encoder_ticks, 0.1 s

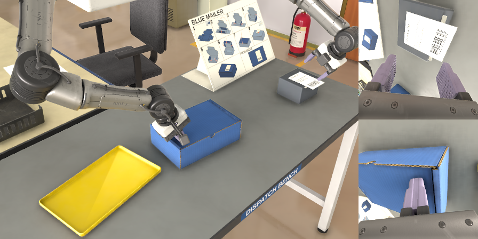R joints 57 33 -101 100 63 -45 -106, 416 -62 911, 2 41 -91, -4 -91 -41, 0. L joints 61 48 -85 47 88 -99 -89, 477 523 974, -57 -2 -82, 82 2 -57, 70. Torso joints 530. Base. Camera 1162 -639 1648, -65 50 -58, 62 78 -2
2696,2426,904,3180,2765,1538,843,0,2742,2594,1082,2587,3046,920,1032,70,530,0,0,2048

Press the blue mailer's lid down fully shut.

2693,2423,903,3176,2761,1540,845,0,2755,2542,1077,2440,3025,913,938,70,530,0,0,2048
